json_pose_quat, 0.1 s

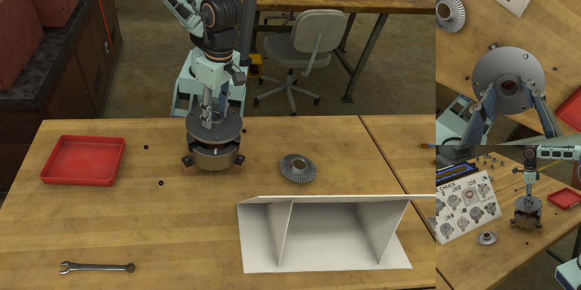R 472 99 1052, 0 0 -100, 86 -50 0, 52. Base. Camera 1079 175 1583, -68 -7 -73, -16 99 6
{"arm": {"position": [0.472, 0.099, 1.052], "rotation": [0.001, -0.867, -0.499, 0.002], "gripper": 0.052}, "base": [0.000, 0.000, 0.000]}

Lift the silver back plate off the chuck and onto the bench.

{"arm": {"position": [0.477, 0.099, 1.085], "rotation": [0.001, -0.854, -0.520, 0.002], "gripper": 0.042}}
